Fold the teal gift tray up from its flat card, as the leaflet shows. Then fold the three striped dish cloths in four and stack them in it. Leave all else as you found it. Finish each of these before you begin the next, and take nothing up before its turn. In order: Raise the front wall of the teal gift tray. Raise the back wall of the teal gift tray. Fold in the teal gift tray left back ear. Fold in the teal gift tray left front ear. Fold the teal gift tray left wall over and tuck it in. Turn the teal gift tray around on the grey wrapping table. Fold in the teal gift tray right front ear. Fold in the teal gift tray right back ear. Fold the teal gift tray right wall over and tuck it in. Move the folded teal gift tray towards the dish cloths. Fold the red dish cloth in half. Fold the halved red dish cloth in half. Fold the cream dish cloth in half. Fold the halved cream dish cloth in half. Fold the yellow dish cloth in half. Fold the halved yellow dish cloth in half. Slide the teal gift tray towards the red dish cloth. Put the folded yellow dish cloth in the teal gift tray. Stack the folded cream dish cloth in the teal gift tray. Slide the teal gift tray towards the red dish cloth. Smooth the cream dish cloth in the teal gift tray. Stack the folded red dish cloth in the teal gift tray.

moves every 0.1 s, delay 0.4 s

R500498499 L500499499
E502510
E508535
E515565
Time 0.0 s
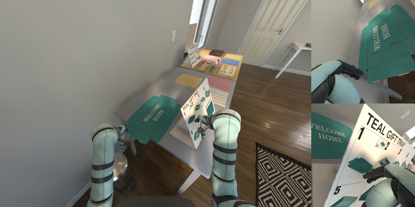C542 R559616331500600500500500600081t513490603i518589604m503590605e561625258 L459627323500600500500500400080t513510603i518411604m503410605e453629243 E500537

E519586
E519586
E514564
hold
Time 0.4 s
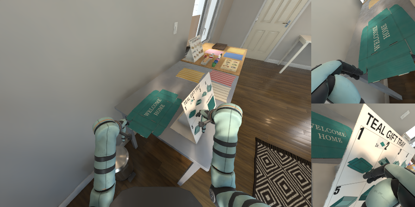C549 R562614330500600500503500600081t513490603i518589604m503590605e562623258 L461625325500600499497499400080t513510603i518411604m503410605e453626246 E502544

hold
hold
hold
hold
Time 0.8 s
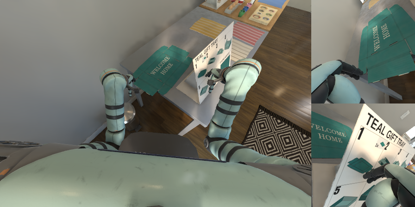C566 R568608331500600500509500600081t513490603i518589604m503590605e564617258 L468619332500600499491499400080t513510603i518411604m503410605e454621254 E505562

hold
R498499497
R489501488500498500500e506503490
R480502479500497500500e513506481
R478503475500497500500e516505479
R477503474500496501500e518504480
